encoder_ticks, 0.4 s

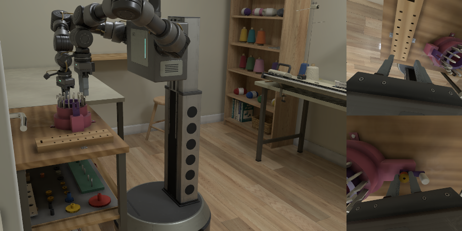R joints 103 19 -116 111 -66 4 -11, 472 -145 80, 0 0 -100, 20 -98 0, 24. L joints 122 33 -117 117 -71 20 -10, 473 240 212, 0 0 -100, -2 -100 0, 55. Torso joints 684. Base. Camera 807 1631 531, -45 -85 -29, -88 47 2
3221,2263,733,3316,1297,2093,1922,24,3440,2427,722,3385,1244,2274,1934,55,684,0,0,2048

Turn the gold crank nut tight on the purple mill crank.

3193,2273,775,3313,1256,2082,2523,16,3440,2427,722,3386,1244,2274,1936,55,684,0,0,2048
